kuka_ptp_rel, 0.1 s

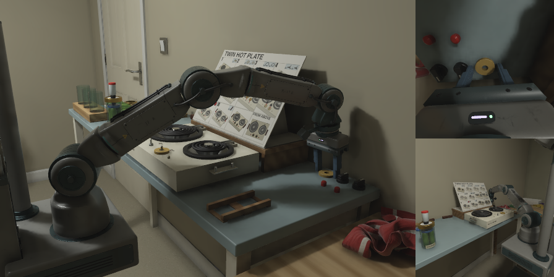R joints 22 52 2 51 3 69 -24, 722 -247 16, 17 1 -99, -3 100 0, 55. Torso joints 379. Base. Camera -83 -899 412, 49 82 -29, 86 -51 0

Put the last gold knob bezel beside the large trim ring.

PTP_REL {A1 0.00, A2 0.04, A3 0.00, A4 0.06, A5 0.00, A6 -0.09, A7 0.00}
GRIP(19.4)
